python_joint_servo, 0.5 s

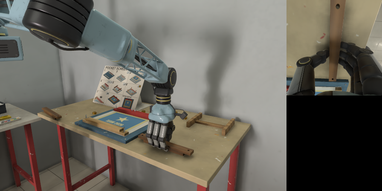R joints 72 96 64 97 80 -66 8, 636 -293 23, 0 0 -100, -93 -37 0, 24, tips 0 -24 175, 30 23 177, 0 23 177, -30 22 177. Torso joints 789. Camera 168 -948 433, 48 84 -25, 86 -50 -2
arm.servo_j([1.253, 1.679, 1.124, 1.696, 1.394, -1.149, 0.132])
arm.gripper.move(0.024)
arm.move_thumb(0.000, -0.024, 0.175)
arm.move_index(0.030, 0.023, 0.177)
arm.move_middle(0.000, 0.023, 0.177)
arm.move_ring(-0.030, 0.022, 0.177)
torso.move(0.789)

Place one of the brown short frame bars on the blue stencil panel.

arm.servo_j([1.269, 1.613, 1.174, 1.764, 1.446, -1.194, 0.215])
arm.gripper.move(0.009)
arm.move_thumb(0.000, 0.002, 0.162)
arm.move_index(0.030, 0.007, 0.172)
arm.move_middle(0.000, 0.007, 0.172)
arm.move_ring(-0.030, 0.006, 0.172)
